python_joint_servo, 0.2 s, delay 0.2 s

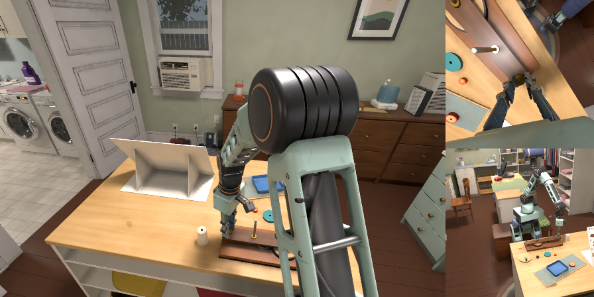R joints -12 28 0 111 1 41 136, 473 91 79, -1 1 -100, -82 58 1, 25. Torso joints 384. Base. Camera 10 131 684, 85 -4 -52, -4 -100 0
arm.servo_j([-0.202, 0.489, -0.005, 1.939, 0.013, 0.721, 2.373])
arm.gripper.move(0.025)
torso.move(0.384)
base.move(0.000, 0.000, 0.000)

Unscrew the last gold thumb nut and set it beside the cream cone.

arm.servo_j([-0.193, 0.489, 0.007, 1.939, 0.004, 0.721, 2.328])
arm.gripper.move(0.014)
